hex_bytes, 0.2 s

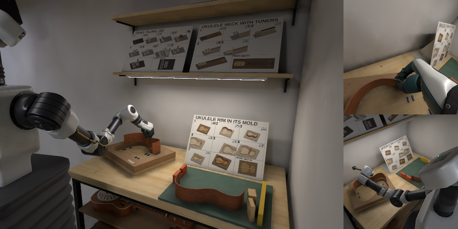R -154 418 1254, -3 95 32, 99 -2 16, 0, tips 16 39 125, 25 51 126, 6 53 126, -10 42 58, -21 41 52. Base. Camera 1414, 0 21 98, 100 0 0

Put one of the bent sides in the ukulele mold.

7F67F582582883080FFF7800800800800800800800800800800800800800800800800800800
